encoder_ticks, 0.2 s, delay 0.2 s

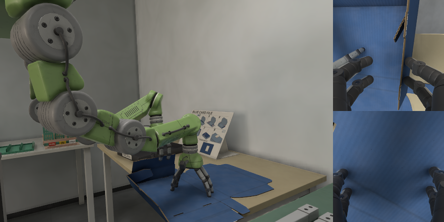R joints -18 11 40 44 141 116 35, 551 -48 15, 0 0 -100, -57 82 0, 126, tips 18 -74 147, 18 74 147, -18 74 146, -18 -74 147. L joints -7 -2 45 75 122 158 31, 499 106 118, 0 -17 -99, 3 99 -17, 52, tips 19 34 146, 18 -34 146, -18 -34 147, -18 35 146. Torso joints 715. Base. Camera 58 -739 388, 49 87 -7, 87 -50 -4
1848,2173,2502,2545,3658,3364,2441,126,18,-74,147,18,74,147,-18,74,146,-18,-74,147,1971,2028,2561,2897,3434,3848,2401,52,19,34,146,18,-34,146,-18,-34,147,-18,35,146,715,0,0,2048

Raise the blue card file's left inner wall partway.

1849,2175,2487,2542,3667,3347,2451,126,17,-73,147,18,72,148,-18,69,148,-18,-72,148,2006,2127,2575,2796,3307,3917,2491,51,19,33,146,18,-34,147,-18,-33,147,-18,33,146,714,0,0,2048
